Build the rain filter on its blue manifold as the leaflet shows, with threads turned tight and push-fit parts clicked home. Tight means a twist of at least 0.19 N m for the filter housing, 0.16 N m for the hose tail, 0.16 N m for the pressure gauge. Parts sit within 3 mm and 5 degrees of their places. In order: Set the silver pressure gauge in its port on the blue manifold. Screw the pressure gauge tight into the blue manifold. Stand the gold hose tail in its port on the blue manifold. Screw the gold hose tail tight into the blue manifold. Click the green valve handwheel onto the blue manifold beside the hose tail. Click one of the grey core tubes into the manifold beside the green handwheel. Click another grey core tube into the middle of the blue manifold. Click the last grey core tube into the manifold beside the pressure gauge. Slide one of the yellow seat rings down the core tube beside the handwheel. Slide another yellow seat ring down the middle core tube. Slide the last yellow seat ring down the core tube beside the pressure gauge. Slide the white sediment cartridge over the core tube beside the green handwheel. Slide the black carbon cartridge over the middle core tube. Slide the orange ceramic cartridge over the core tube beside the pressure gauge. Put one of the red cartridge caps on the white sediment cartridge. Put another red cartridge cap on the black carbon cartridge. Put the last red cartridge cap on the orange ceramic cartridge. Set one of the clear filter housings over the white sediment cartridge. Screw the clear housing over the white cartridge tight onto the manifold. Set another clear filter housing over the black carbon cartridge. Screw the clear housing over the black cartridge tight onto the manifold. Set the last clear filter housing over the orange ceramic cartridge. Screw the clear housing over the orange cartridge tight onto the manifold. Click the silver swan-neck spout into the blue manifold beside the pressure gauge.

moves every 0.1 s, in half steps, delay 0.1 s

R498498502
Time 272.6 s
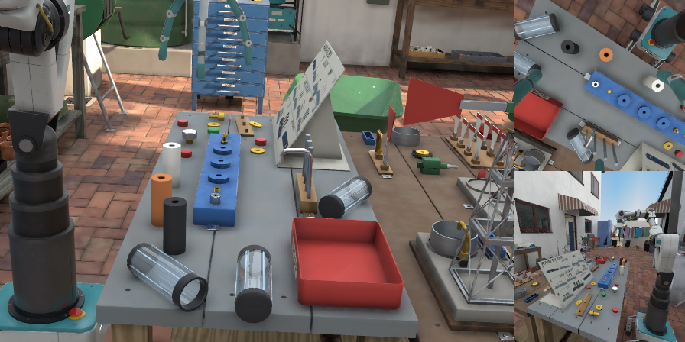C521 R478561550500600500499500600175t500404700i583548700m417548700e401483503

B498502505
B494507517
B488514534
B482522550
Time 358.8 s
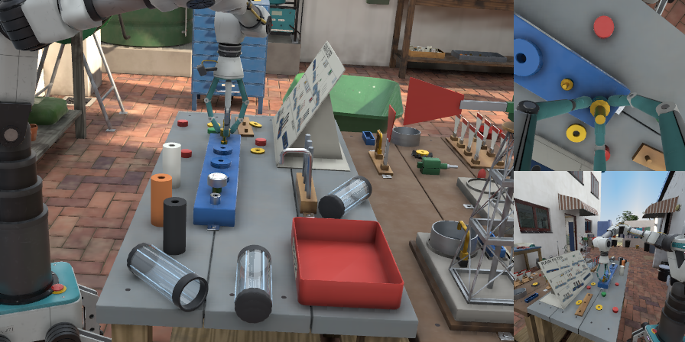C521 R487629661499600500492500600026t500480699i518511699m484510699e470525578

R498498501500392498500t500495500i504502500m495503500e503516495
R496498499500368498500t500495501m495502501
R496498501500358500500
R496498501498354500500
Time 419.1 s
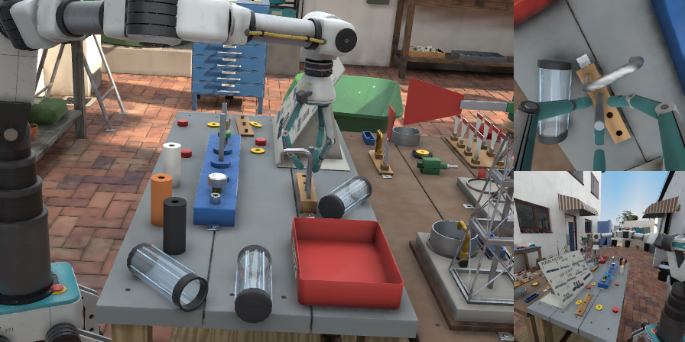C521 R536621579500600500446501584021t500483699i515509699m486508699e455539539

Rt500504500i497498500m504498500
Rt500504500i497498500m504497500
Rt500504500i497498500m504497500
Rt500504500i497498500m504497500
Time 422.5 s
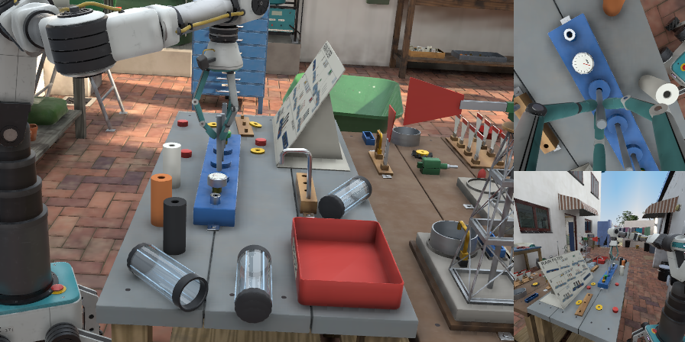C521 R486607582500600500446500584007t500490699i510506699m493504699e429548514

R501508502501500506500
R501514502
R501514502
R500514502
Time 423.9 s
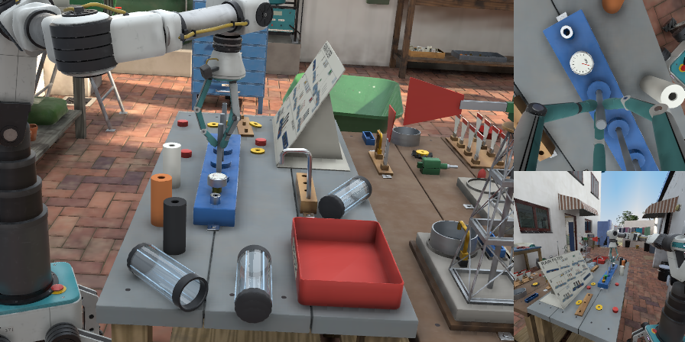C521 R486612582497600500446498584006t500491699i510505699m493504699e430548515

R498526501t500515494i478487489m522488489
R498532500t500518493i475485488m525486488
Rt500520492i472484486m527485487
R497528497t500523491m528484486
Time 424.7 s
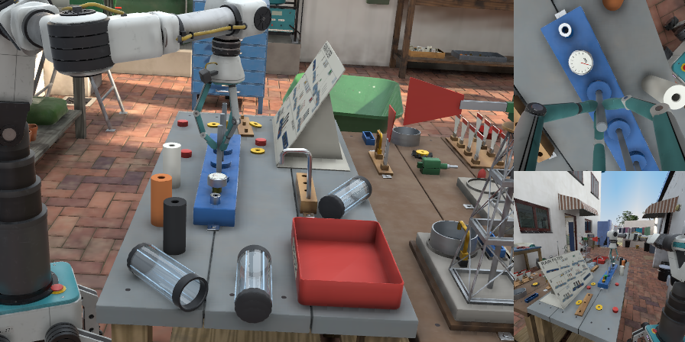C521 R486614582498600501446498584005t500492697i510505697m493503698e430549515

R496516499
R496506499
R496496499e496496499
R496490499500500502500e496494499
R496488499
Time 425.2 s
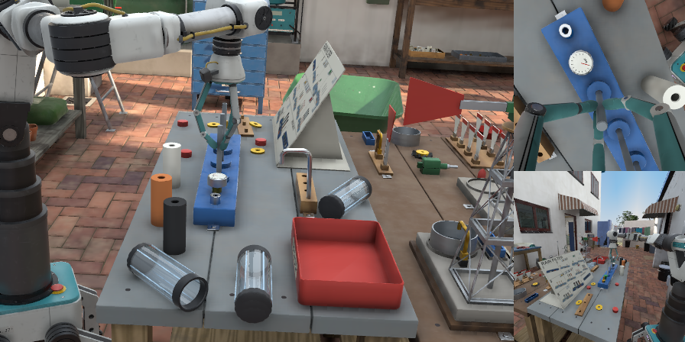C521 R486613582497600501446498584005t500492697i510505698m493503698e430548515

hold
Rm530484484
hold
hold
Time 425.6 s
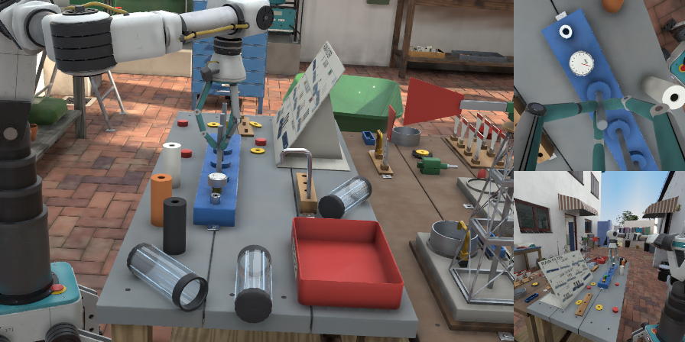C521 R486613582497600501446498584005t500492698i510506698m493503698e430548515

Rt500511496i485491494m515492493
Rt500501500i499500500m500500501
Rt500499500i501501500m499500500
Rt500499500i501501500m499500500
Rt500499499i502501499m499500499
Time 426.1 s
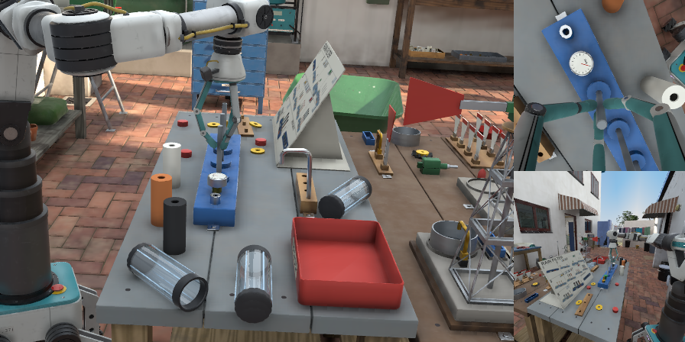C521 R486612582497600501446498584010t500489698i511507699m490504700e430548515

Rt500498499m499501499
Rt500490500i507504500m490506499
R498498501t500489501i506503501m491506500
Rt500492502m493505501
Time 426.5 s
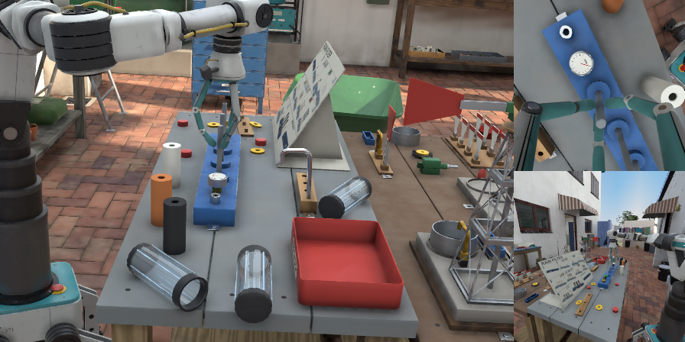C521 R486612582497600501446498584021t500483698i515509698m485507698e430547515

Ri502501501
R498486501
R498464501
R498430501i501501500
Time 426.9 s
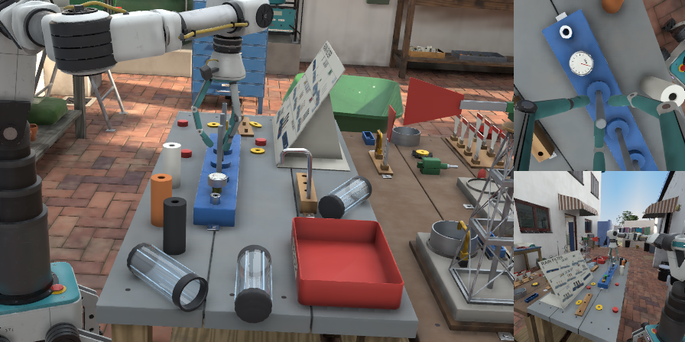C521 R486611582497600501446498584031t500478700i518511699m481511699e430547515

R498398501
R498386518
R497398547
R496430583
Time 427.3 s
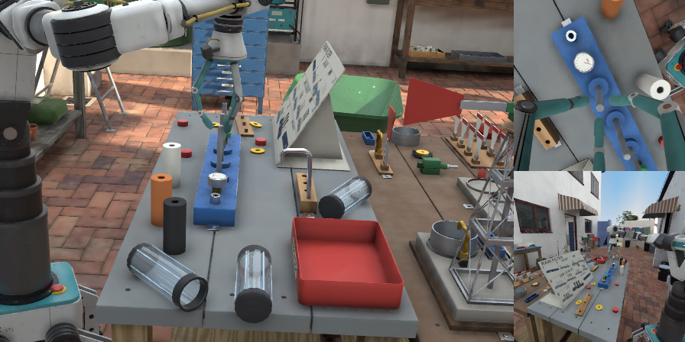C521 R486597583497600501446498584031t500478700i519511699m481511700e433543517

R496468616499500498500e562444557
R496496639e570440569
R496512649
R496516649501500496500
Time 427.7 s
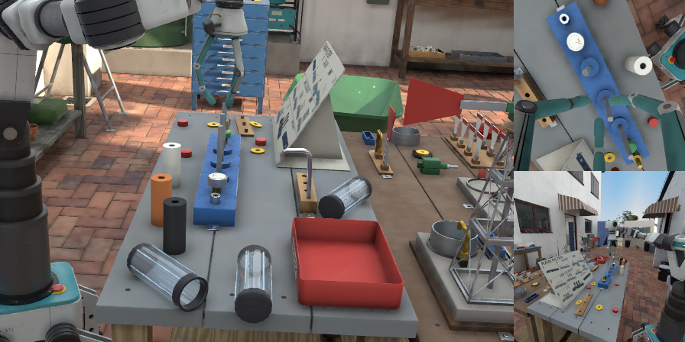C521 R486592600498600500446499584031t500478700i519511699m481511700e444533528

R495518645
R495516631
R495512606
R494508573
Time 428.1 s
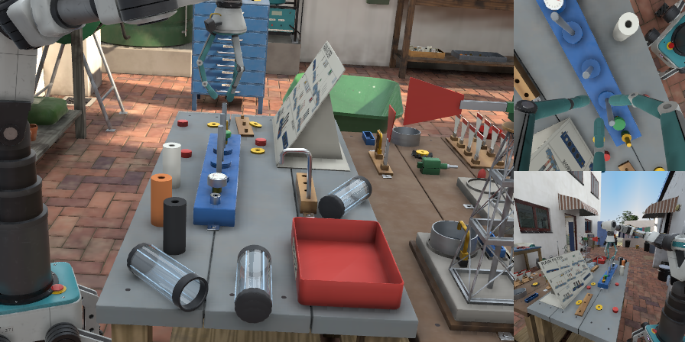C521 R486594622499600500446500584031t500478700i519511699m481511700e455527542

hold
R496498516
R497496503500500498500
hold
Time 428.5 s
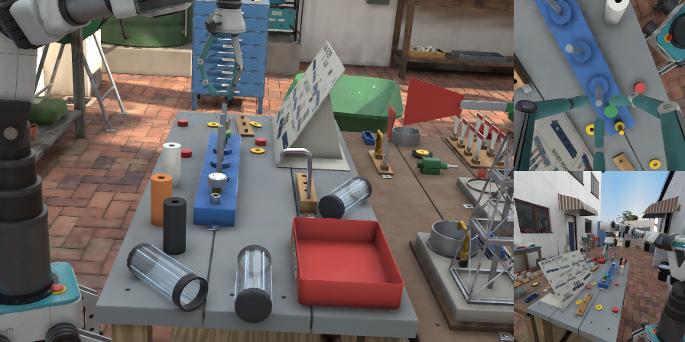C521 R486595629500600500446500584031t500478700i519511699m481511700e457526545

R498498501
R498500501
R498514501
R498530500e500508498
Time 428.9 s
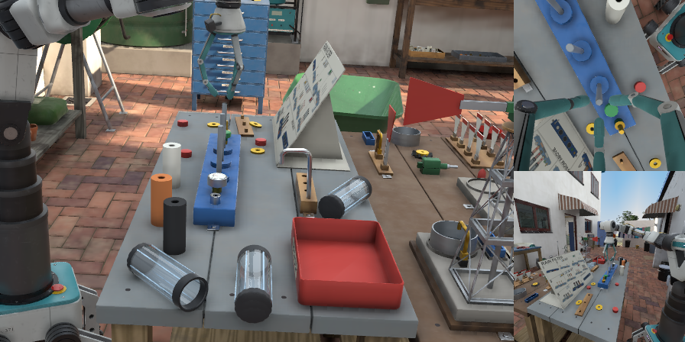C521 R486595629500600500446500584031t500478700i519511699m481511700e457526545

R498550500
R498564501
R496566501
R498560501
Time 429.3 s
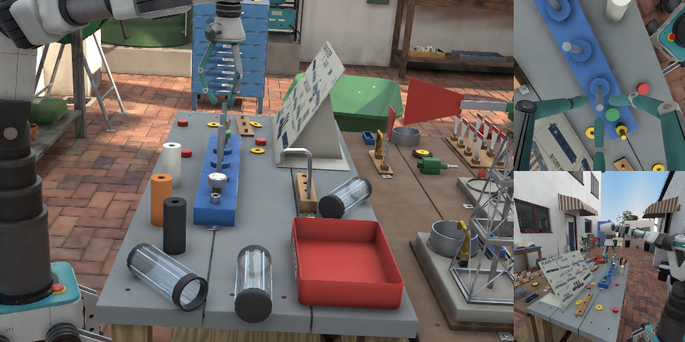C521 R486603629500600500446500584031t500478700i519511699m481511700e457529545

R498546501
R496534501
R496520501
R498510501
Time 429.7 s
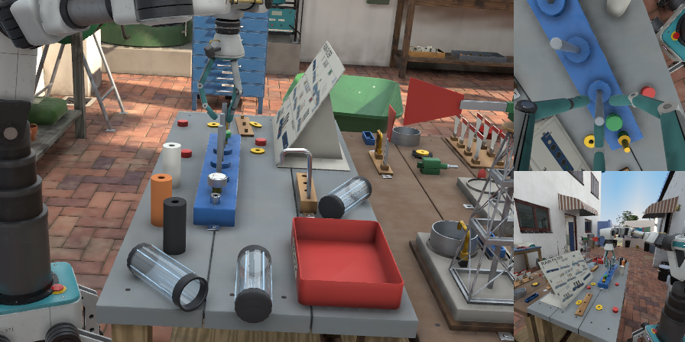C521 R486611629500600500446500584031t500478700i519511699m481511700e458532545

hold
hold
hold
Rt500503500i498499500m503499500
Rt500505500i496498500m505498500
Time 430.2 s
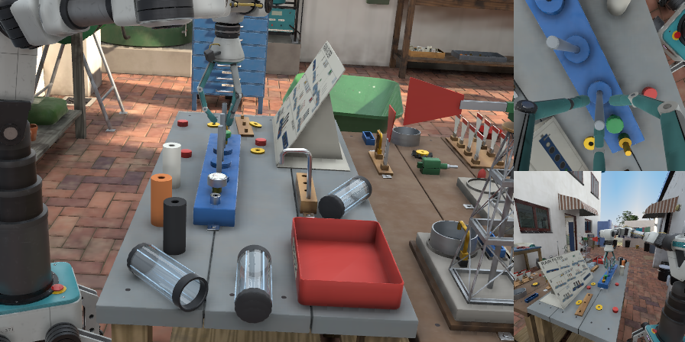C521 R486612629500600500446500584031t500478700i519511699m481510700e458532545

Rt500505500
Rt500505500i496498500m504497500
Rt500505500i496497500m504497500
Rt500505500m504497500
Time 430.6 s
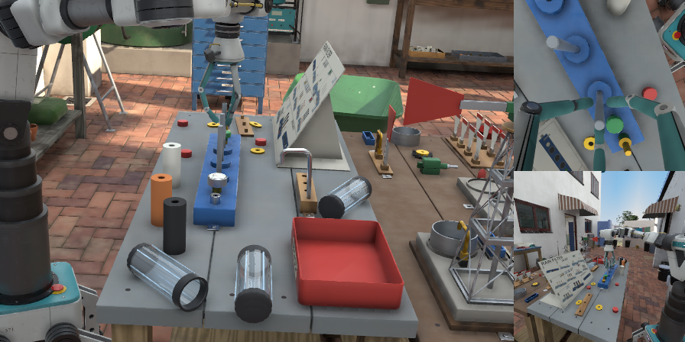C521 R486612629500600500446500584018t500485700i514509699m487507700e458532545

Rt500505500i496497500m504498500
Rt500505500i496498500m504498500
Rt500505500i496498500m505498500
Rt500500499i496498500m501500500
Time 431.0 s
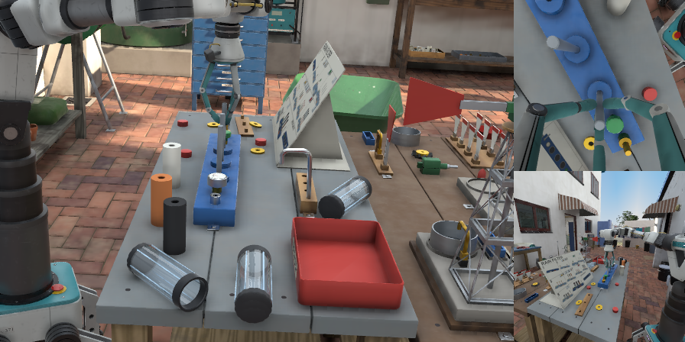C521 R486612629500600500446500584009t500489700i510506700m490506700e458532545

Rt500504498i497498498m504497498
Rt500509496i491495496m510494495
Rt500513496i487493494m515491493
Rt500510497i490494496m512493495
hold
hold
R496496501t500509497
R496494501
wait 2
Rt500504499i495497498m506496498
Rt500501500i500500501m501500500
Rt500499500i501501500m499500500
Rt500499500i501501500m499501500
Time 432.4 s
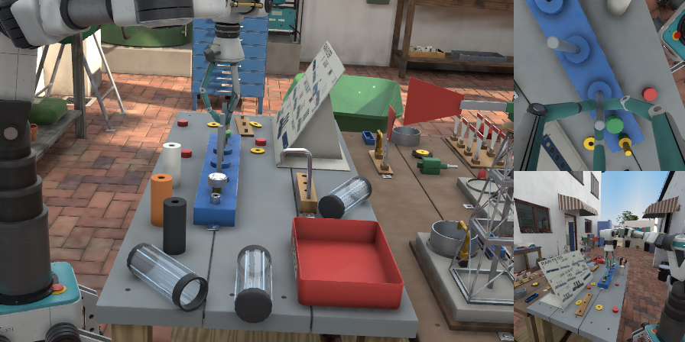C521 R486612629500600500446500584009t500490700i510506700m490506700e458532545

R498496501t500498499i502501499m498501499
Rt500497499i503501499m498501499
Rt500491500i508504500m493504500
Rt500486500i512507500m489507500
Rt500484501i514509501m486508501
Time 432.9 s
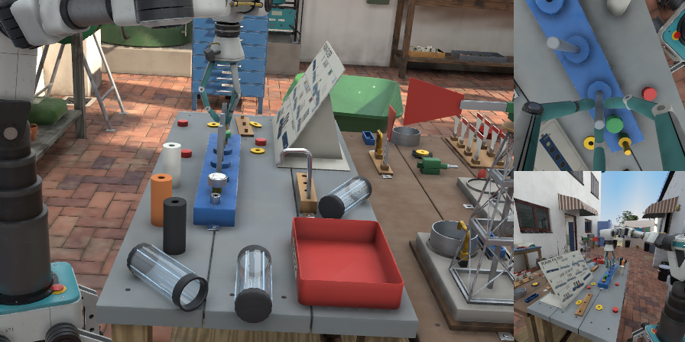C521 R486612629500600500446500584022t500482699i515509699m485509699e458532545

Rt500489500i509506500m490506500
hold
hold
R498486501i501500500
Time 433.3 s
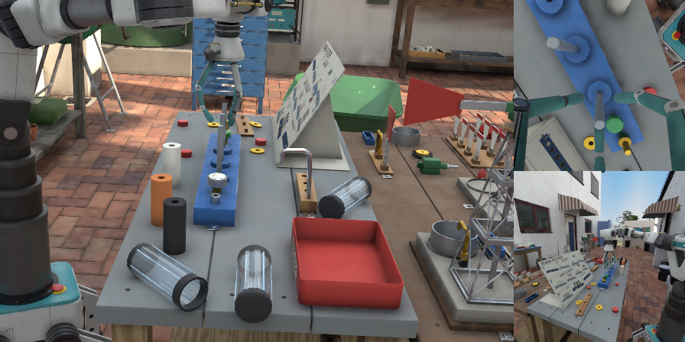C521 R486612629500600500446500584049t500469699i527516699m473516700e458532545

R498466501
R497434503
R497402505e490466500
R494390515e493456511
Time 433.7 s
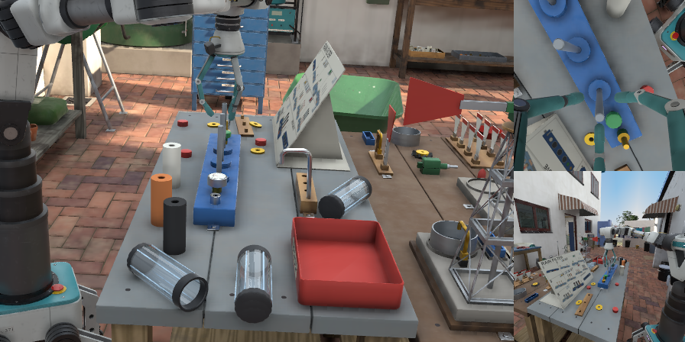C521 R486604629500600500446500584050t500469699i527516699m473516700e457529545

R493396535
R489428561500498500500
R486472589500494500500
R485514610500492500500
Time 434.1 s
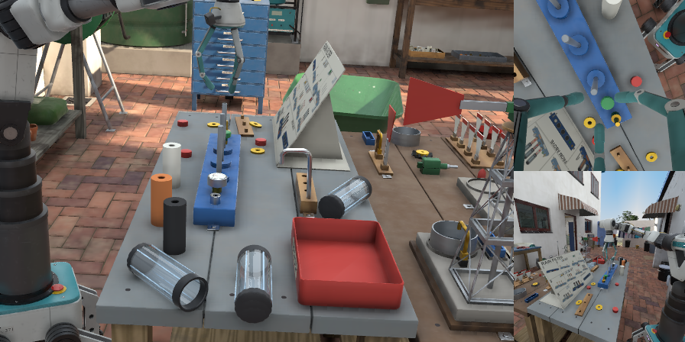C521 R485591637500600500445500583050t500469699i527516699m473516700e459522552

R482546621500492500500
R483562626500492500500
R481570627e542508613
R481572627500494500500
